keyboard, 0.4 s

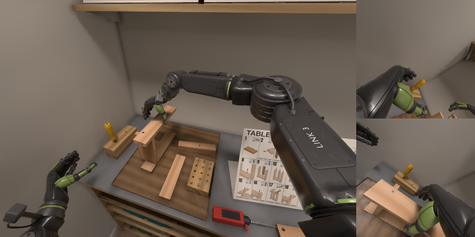R -103 399 508, 0 100 0, -92 0 40, 82, tips 15 -2 124, 21 95 126, 4 95 126, -13 96 122, -28 96 106. L -324 413 299, 45 0 89, 89 -1 -45, 84, tips 15 3 125, 21 -96 126, 4 -96 125, -12 -97 122, -28 -98 106. Base. Head -13 38. Camera 634, 0 61 79, 100 0 0

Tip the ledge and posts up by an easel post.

R> d3 f38 s5
